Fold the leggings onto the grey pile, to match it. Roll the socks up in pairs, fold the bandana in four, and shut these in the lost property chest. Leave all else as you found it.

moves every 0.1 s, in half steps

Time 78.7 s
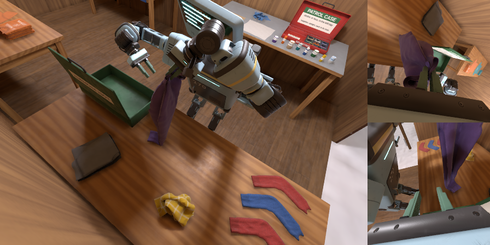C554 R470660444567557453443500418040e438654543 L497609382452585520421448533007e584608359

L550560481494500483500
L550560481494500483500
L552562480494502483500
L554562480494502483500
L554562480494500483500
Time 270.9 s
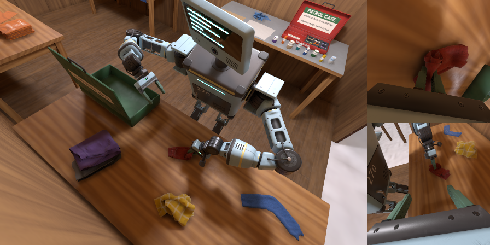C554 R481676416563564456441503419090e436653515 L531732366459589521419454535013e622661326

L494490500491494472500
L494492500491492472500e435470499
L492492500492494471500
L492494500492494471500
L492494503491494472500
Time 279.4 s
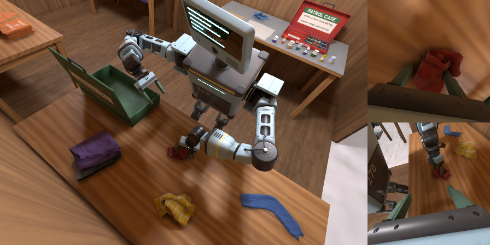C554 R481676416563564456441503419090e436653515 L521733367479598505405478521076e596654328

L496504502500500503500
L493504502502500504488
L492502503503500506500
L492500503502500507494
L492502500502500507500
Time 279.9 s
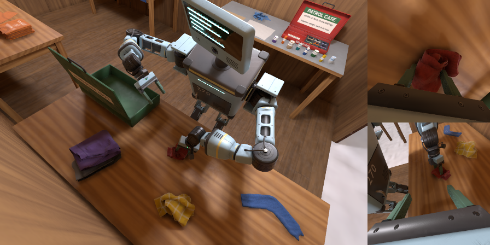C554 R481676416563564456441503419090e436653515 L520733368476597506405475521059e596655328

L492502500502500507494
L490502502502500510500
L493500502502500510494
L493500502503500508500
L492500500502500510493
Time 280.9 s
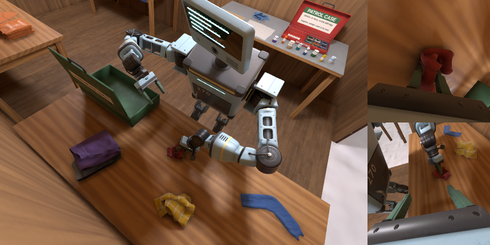C554 R481676416563564456441503419090e436653515 L516733368458590509412457520030e603660327

L493500502506500522494
L493500502505500527500
L493500502505500524490
L496502502503500511490
L497500500502500504491
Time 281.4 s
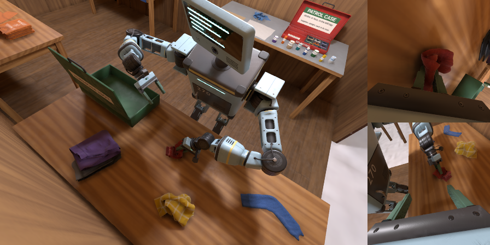C554 R481676416563564456441503420090e436653515 L515732369443581513421441518018e612667327

L497500500500500500491
L500502500500500500492
L500502500500500500492
L500502500500500500492
L497502500
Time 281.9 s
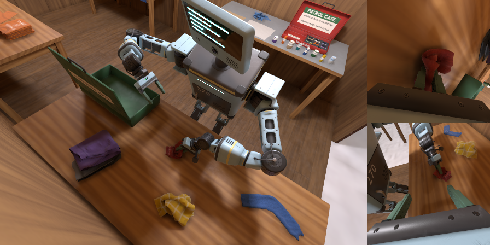C554 R481676416563564456441503420090e436653515 L515732369443581513421441518015e612667327

hold
hold
L500502500
hold
L499504501
hold
hold
hold
L500502500
hold
hold
L499504501
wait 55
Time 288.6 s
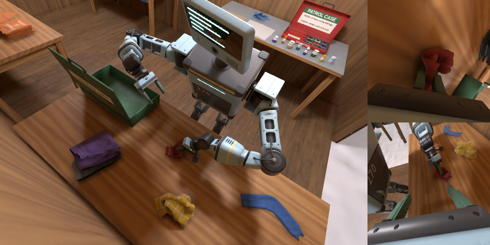C554 R481676416563564456441503419090e436653515 L514733369443581513421441518015e611667327

L497500500500498489500
L497496500498496479500
L496492499498494473500
L496492499496494472500
L493490499496496472500
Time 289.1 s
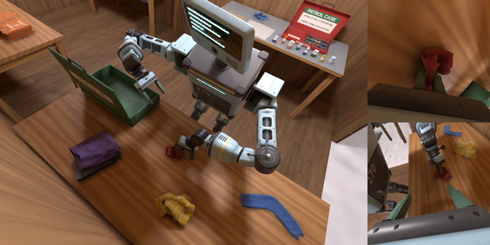C554 R481676416563564456441503419090e436653515 L514731369460591509410459516015e602662327

L493492499496496472500
L492492500498494473500e441472513
L490492499498494473500e442472515
L490494499496494472500
L490494499496494472500
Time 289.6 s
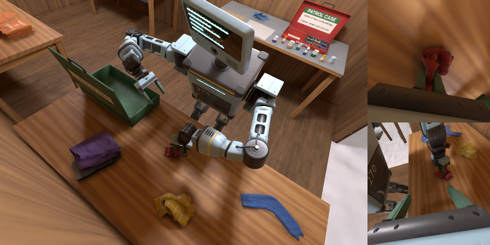C554 R481676416563564456441503419090e436653515 L511729369484599506402483512014e587655330

L487494499498496473500
L487496499498496473500
L489498500496494472500
L489498500496494472500
L490498499496494472500
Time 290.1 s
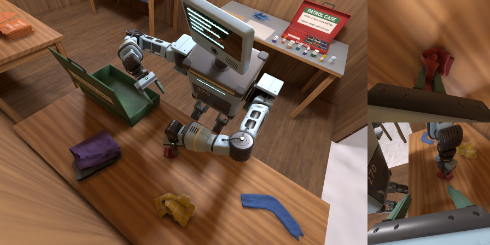C554 R481676416563564456441503419090e436653515 L508728368509599504401509507014e573653337

L490498499496496475500
L490500499496496475500
L490502499496494472500
L492502500496494472500
L492502500496496472500
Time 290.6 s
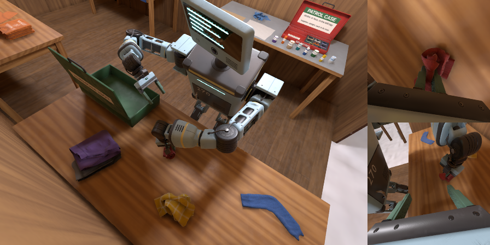C554 R481676416563564456441503419090e436653515 L505728368534594502406534502014e560655347

L493502499496496472500
L494504500498494473500
L497504500496494475500
L499504501496496475500
L500502500497498483500
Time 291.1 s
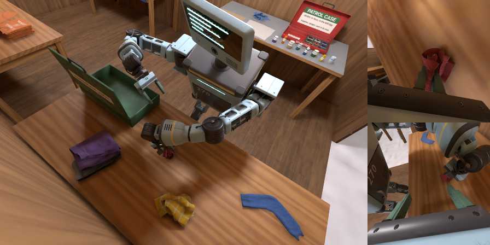C554 R481676416563564456441503419090e436653515 L504729369555583502417555497014e548661360

hold
hold
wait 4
L500500500
hold
L500500500501500499500
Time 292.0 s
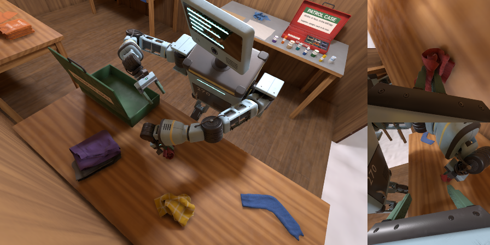C554 R481676416563564456441503419090e436653515 L504729368556583502417556497014e547661361

hold
hold
hold
L501498501500500506510
L503494500500500511514
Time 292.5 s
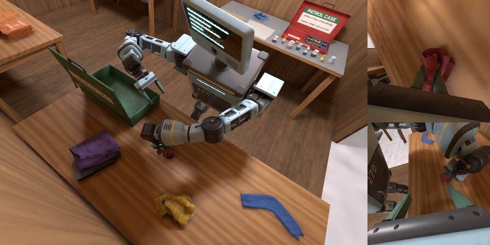C554 R481676416563564456441503419090e436653515 L505729368554584502416554497027e548661361

L504492498500498514500
L500494500500498514504
L494496500499500516500
L489494500499500516503
L483494501499500516500
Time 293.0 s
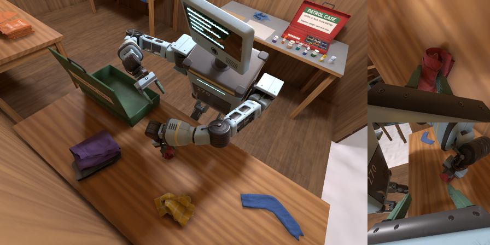C554 R481676416563564456441503420090e436653515 L503727368541591502409541496035e553657353

L479496499500500514503
L477498498502500515500
L479498499501500517500
L482500499498500517500
L482502499498500517500
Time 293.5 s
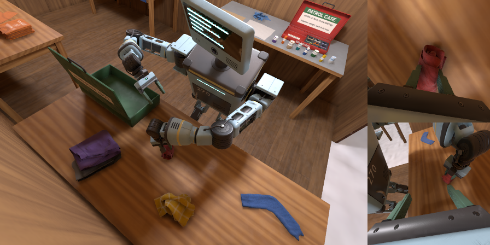C554 R481676416563564456441503420090e436653515 L498727368527596501404527496038e555655351

L482502499501500517500
L482502499501500517503
L482502499499500518500
L483502501499500518500
L484502499501500517500
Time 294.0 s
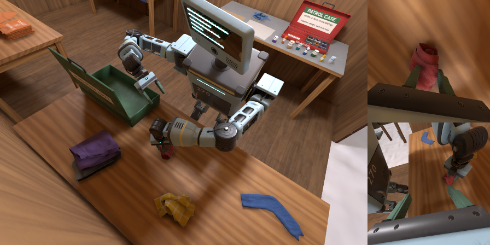C554 R481676416563564456441503419090e436653515 L493727368511599501401511496041e558654348

L484504499501500517500
hold
hold
L499500501
hold
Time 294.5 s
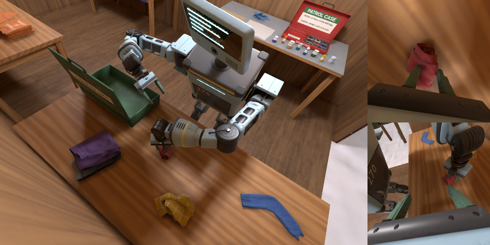C554 R481676416563564456441503419090e436653515 L491728368505600501400505496041e560654346

hold
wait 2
L500496500
R500502500507504501500 L500480500
R499504501514510502500 L501462499
R499506501519512504500 L503454497
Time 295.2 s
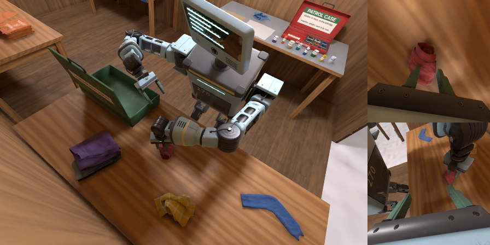C554 R480677416560568458437508423090e435653514 L491722368505600501400505496041e561652346

R499508501520512505500 L507454496
R499508499517512505500 L517456494500502503500
R500508497514512505503 L531458488500506503500e533464476
R501508493513510507500 L553460478500506503500
R504508487513510507500 L570460472500506503500
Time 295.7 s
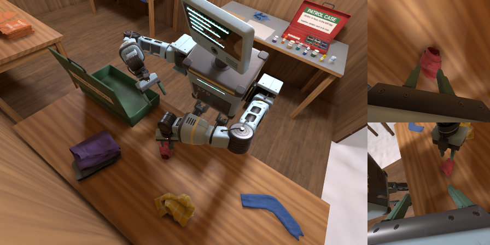C554 R480679415552577462429515431093e434653509 L500711364503600500400503500041e568643341

R505512483514510508500 L584464469500506503500
R506512481514512508500 L589468466500506503500
R506512479513512507500 L589474466500506503500
R508512474512512508500 L585480467500506503500
R508514471512510508503 L578488472501506501500
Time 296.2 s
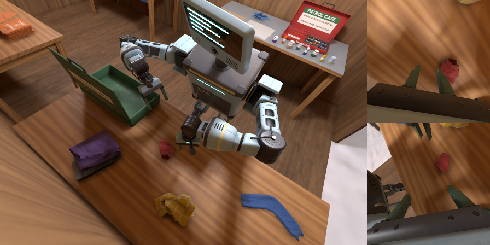C554 R482682409542584467421517442093e430653498 L523704356499600500400499505041e593638330

R510514471513510507500 L573492472501506499500
R512514470513512507500 L571494474
R510514469513512507500 L571496474500504500500e577492490
R510516469514510508500e495488441 L571496474500504500500
R510518469514510508503e498488441 L570496472500504500500
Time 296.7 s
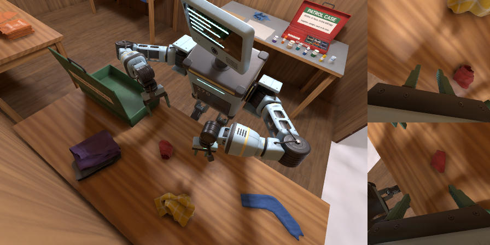C554 R485686401534591474414518452099e429653481 L543702349499600500400499510041e614637327

R512516467513512507500e501494441 L568496474501506499500
R510518469513512507500 L568498474500506497500
R509518470512510508500 L568498474499504499500
R509518470512510508500 L568498474500504500500
R509520470512512508500 L567496475500504500500
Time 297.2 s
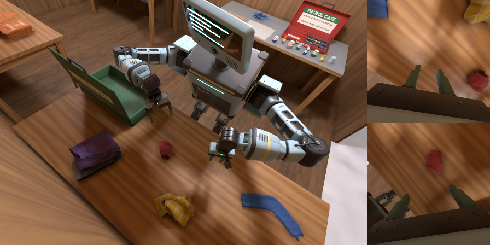C554 R488691393525595482408517464099e430652466 L561702342499600500401499514041e635639329

R509522470510514507500 L566498474500504500500
R509524470509514508500 L563498474500504500500
R509526470509514508500 L563498474501506499500
R509528467507516510500 L561498475
R509530467507516510500 L559500475500504500500
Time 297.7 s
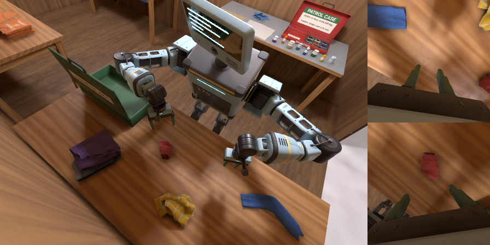C554 R490698384515598487403512478099e434652452 L578701335499600500402499518041e654643335

R509532467509514508500 L559502475500504500500
R509534467509514508500 L556506475
R510538466509514508500 L556512475499502499500
R510538466509514508500 L554516474499502499500
R509540464509514508500 L552518477500502500500
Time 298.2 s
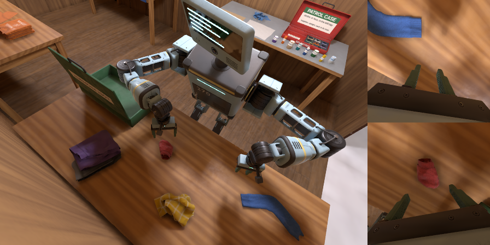C554 R492707376507600494401507491099e440654439 L592703329500600500402500521041e668648344

R509540464509514508500 L552522477500502500500
R510540463507514510500 L550524478500504500500
R510538466506514508500e531506458 L545522479
R506524479 L529514486
R501508493501504501500
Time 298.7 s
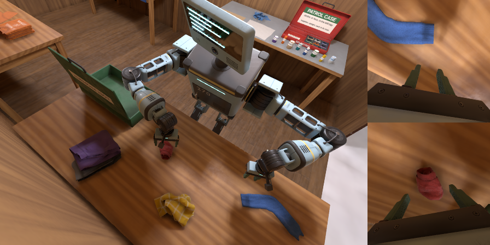C554 R495716367500600500400500503099e447657428 L604709324499600500403499522041e676651351

hold
hold
hold
hold
R500520497500500500504
R497542494500500500507
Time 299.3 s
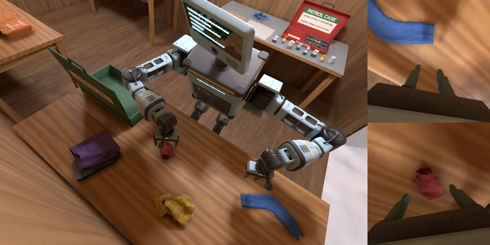C554 R495718367500600500400500503103e448658428 L604709324499600500403499522041e676651351

R498550496500502500500
R498542496
R500538497
R500534500
R501530501
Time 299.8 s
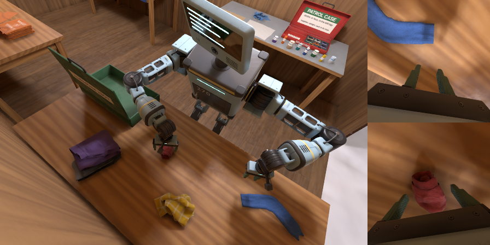C554 R494729367500600500400500504106e449664427 L604709324500600500403500522041e676651351

R500528500
R500524500
R500520500
R500512500
hold
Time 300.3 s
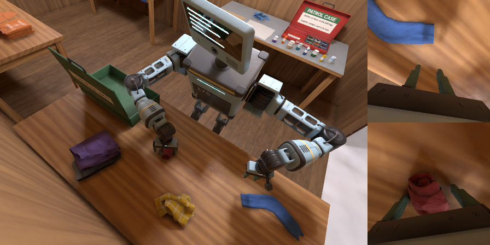C554 R494735367500600500400500504106e450667427 L604709324500600500403500522041e676651351

R500500500
R500500500500500500484
hold
hold
hold
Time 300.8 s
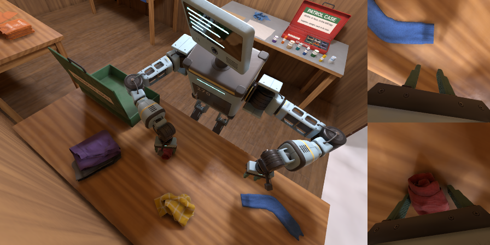C554 R494735367500600500400500504090e450667428 L604709324500600500403500522041e676651351

R500498500500500500484
hold
hold
hold
R500500500500500500484
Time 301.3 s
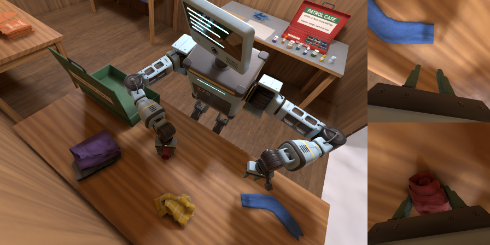C554 R494735367500600500400500504074e450667428 L604709324500600500403500522041e676651351

hold
hold
hold
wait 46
R500502500500500500490
R500502500500500500490
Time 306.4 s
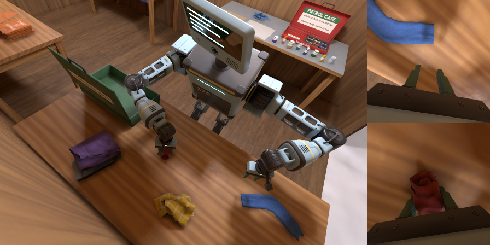C554 R494735367500600500400500504048e450667428 L604709324500600500403500522041e676651351

R500500500500500500490
hold
hold
hold
R500500500500500500490
R500500500500500500490
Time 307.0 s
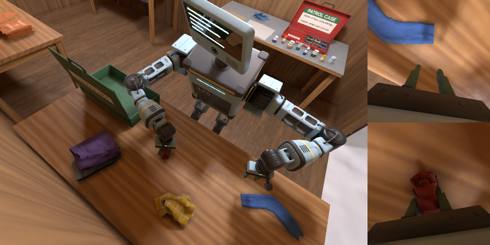C554 R494735367500600500400500504032e450667428 L604709324500600500403500522041e676651351

R500500500500500500494
hold
hold
R500502500500500500497
R500502500500500500490e499494499
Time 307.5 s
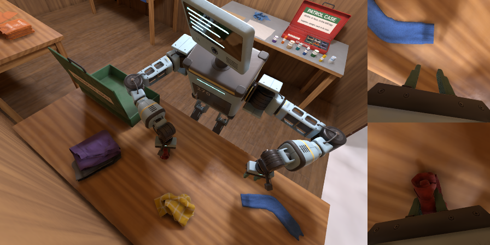C554 R494735367500600500400500504025e450667428 L604709324499600500403500522041e676651351

R500500500500500500490
R500500500500500500490
hold
R499502499500500500492
R499500499500500500492
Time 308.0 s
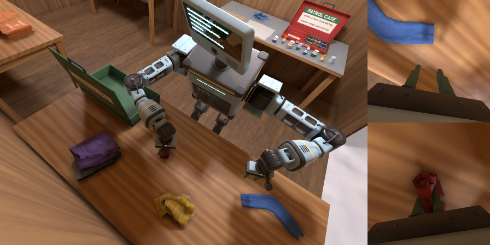C554 R494735366500600500400500504016e449667427 L604709324499600500403500522041e676652351

R500500500500500500492
hold
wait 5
R499480501
R500460503
R500452503
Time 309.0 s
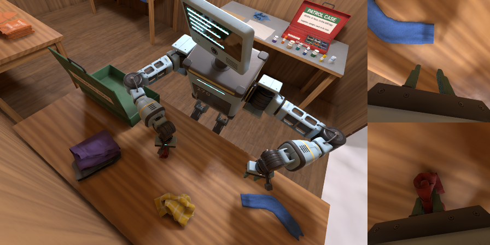C554 R494731367500600499400500504015e449665428 L604709324500600500403500522041e676652351

R500454506
R497454506
R497456509
R496456516500504500500e490472510
R496454521500506500500e486470515
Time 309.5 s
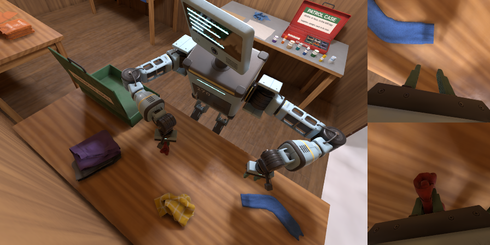C554 R494718369500600500400500505015e446658429 L604709324499600500403499522041e676652351

R493452531500508500500e481472523
R490454543501508499500e478476529
R487452549501508499500
R486456556501508499500 L500500500
R484458559500508500500
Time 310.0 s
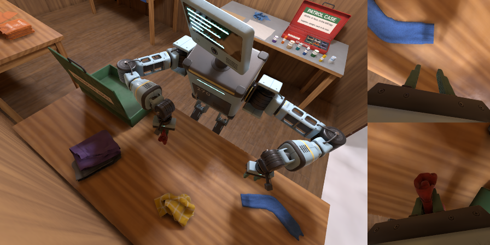C554 R491706380500600499401501512015e440652438 L604709324499600500403499522041e676652351

R481464561501508501500
R478470559503508500500
R474478557501508499500
R471484555500508500500
R465490555500508500500
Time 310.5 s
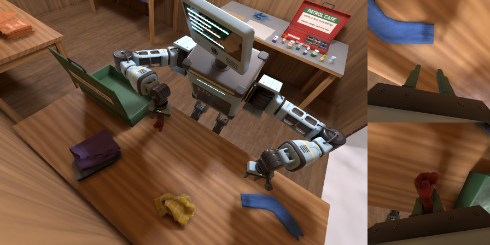C554 R485698396500600499402500519015e433649453 L604709324499600500403499522041e676652351

R462492558501508499500e480492574
R458492562501508499500
R454492564501508501500
R450494565501508501500
R446494564500510500500
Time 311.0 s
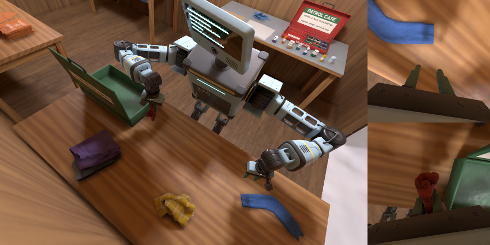C554 R473696412500600500404500526015e429648475 L604709324499600500403499522041e676652351

R444494563500510500500
R441496563500508500500
R444496557501506501500
R464498535
R486500512500502500500
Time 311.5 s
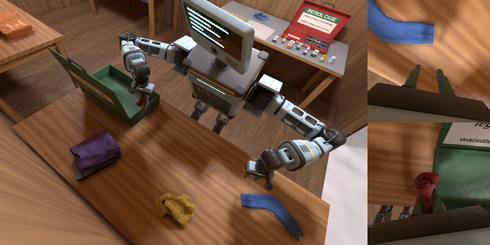C554 R459695427500600500405500532015e430650498 L604709324499600500403499522041e676652351

R499500499500502500500
hold
hold
hold
R500500500
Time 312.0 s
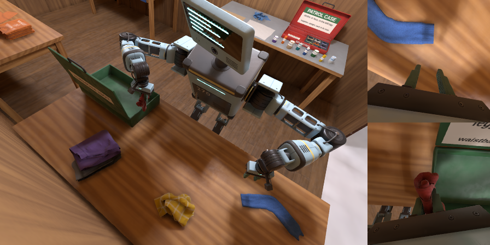C554 R459695427500600500405500533015e430650498 L604709324500600500403500522041e676652351

hold
R481498515500504500500
R455498537500508500500
R434498550500508500500
R430500552500508500500
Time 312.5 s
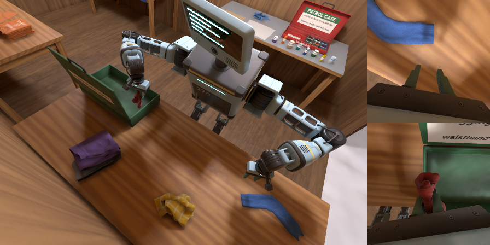C554 R451695434500600500407500536015e433650508 L604709324499600500403499523041e676652351

R427502549501508501500
R424502549501508501500
R420504551500508500500
R418504552500508500500
R418506552501508501500
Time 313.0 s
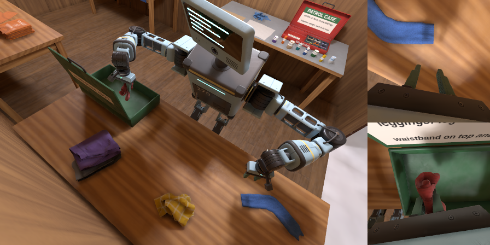C554 R430696447501600500409501542015e440651523 L604709324499600500403499522041e676652351

R420506551501508501500
R421508549499508501500
R422508548499508501500
R427508546501508501500
R431510542501510501500e502506504
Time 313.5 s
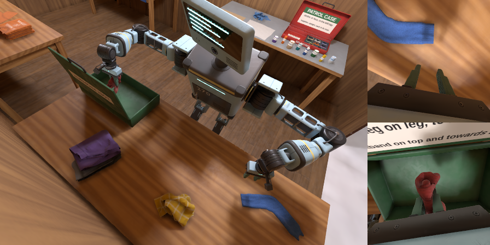C554 R409698461501600500412500548015e444651529 L604709324499600500403499522041e676652351

R435510538500508500500e501508501 Le499496499
R440510535499508501500
R447512530499506501500
R454520528500506497500
R456522524498504496500
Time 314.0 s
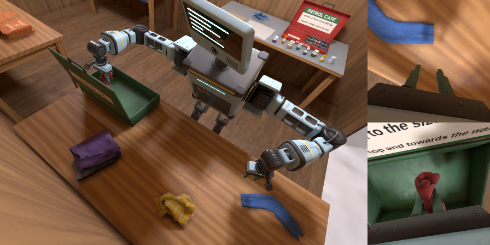C554 R394701470502600499416502554015e443652528 L604709324499600500403499522041e676651351

R455530521496504496500
R458538521496504496500
R461542518498504496500
R464546515498504496500
R465548514496504496500
